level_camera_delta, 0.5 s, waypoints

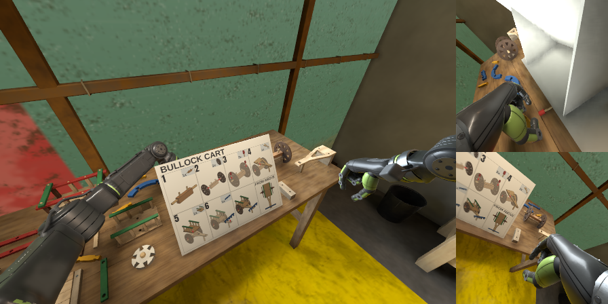R 347 365 315, 1 100 0, -26 0 97, 13, tips 15 27 125, 16 66 125, 7 44 74, -10 40 66, -22 39 60. L -152 542 491, 5 99 -12, -93 0 -38, 18, tips 17 -23 106, 17 -68 107, 7 -44 73, -9 -40 66, -21 -39 59. Base. Camera 580, 0 58 81, 100 0 0

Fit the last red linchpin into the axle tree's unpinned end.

R500500500500500500501t500499500i500500500m500500500r500500500l500500500 L503502498502502500494t500495499i500506499m500500498r499500497l500500498 B500500500
